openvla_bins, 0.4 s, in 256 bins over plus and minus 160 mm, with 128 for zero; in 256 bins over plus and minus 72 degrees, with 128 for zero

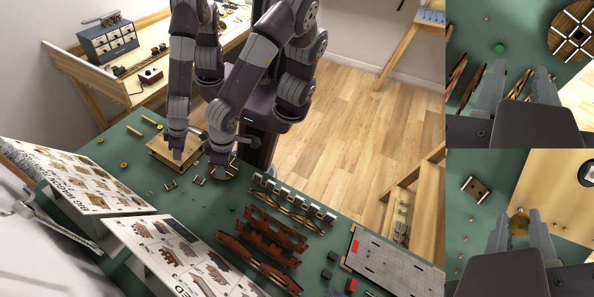R -164 19 806, -16 63 76, 3 -77 64, 23. L -2 65 680, 0 63 77, 21 -76 62, 34. Base. Camera 1508, 1 -64 -77

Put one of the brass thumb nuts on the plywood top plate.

127 136 138 128 128 128 36 128 128 128 128 128 128 92 128 128 128
